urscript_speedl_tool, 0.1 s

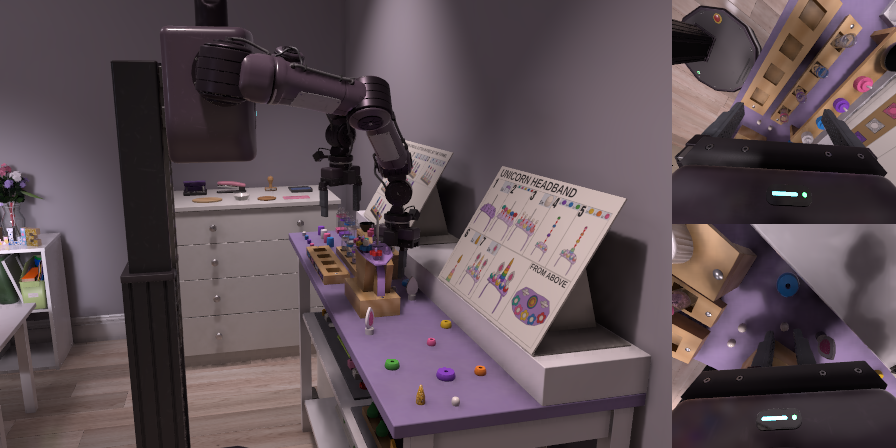R 148 463 1419, -5 100 -7, 85 0 -53, 26. L 11 332 1590, 0 100 0, 74 0 67, 110. Base. Camera 514, 0 23 97, 100 1 0

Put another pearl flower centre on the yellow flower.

speedl(in_tool([0.001, 0.002, 0.041, 0.00, 0.00, 0.00]), a=5) # right
rq_move(194) # right
speedl(in_tool([0.000, 0.000, 0.000, 0.00, 0.00, 0.00]), a=5) # left
rq_move(0) # left
set_base([0.000, 0.000, 0.00])
